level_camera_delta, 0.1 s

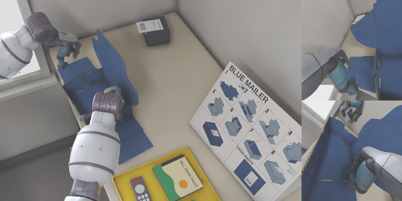R -122 1106 851, 24 96 12, -13 -9 99, 0, tips 23 40 132, 29 58 132, 9 57 78. L -339 1053 1067, -5 99 -14, -39 -15 -91, 29, tips 25 -23 134, 24 -92 135, 9 -54 93. Base. Camera 1141, 0 77 63, 100 0 0

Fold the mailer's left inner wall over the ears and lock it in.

R500512500500500500500t503515495i502488492m500500501 L482534543501486500501t500500500i500500500 B500500500
